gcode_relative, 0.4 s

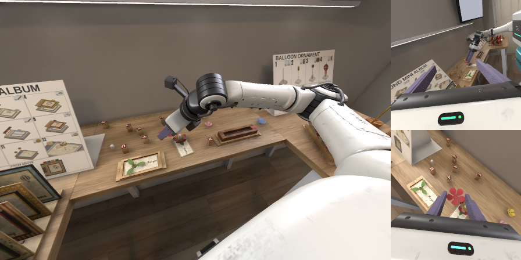R 506 -122 89, 57 30 -77, 47 -88 1, 57. L 375 318 279, 42 -90 -7, -89 -40 -21, 128. Base. Head -29 42. Camera 143 -40 416, 65 -36 -67, -48 -88 0

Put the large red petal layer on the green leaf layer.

T1 G91 G1 X-57.7 Y66.2 Z-11.6 A-0.1 B-0.1 C10.7 S54.1
